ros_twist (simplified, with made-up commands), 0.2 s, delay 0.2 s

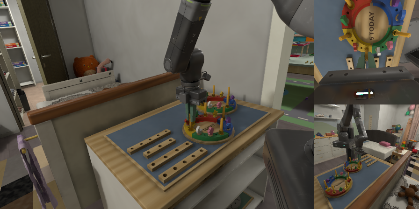R 389 339 91, 0 0 -100, -52 -86 0, 8. Base. Camera -276 232 439, 87 32 -39, 31 -95 -9

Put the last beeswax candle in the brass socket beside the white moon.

twist: {linear: {x: -0.002, y: -0.001, z: -0.022}, angular: {x: 0.00, y: 0.00, z: 0.00}}
gripper: {position: 0.000}
cmd_vel: {linear: {x: 0.000, y: 0.000}, angular: {z: 0.00}}
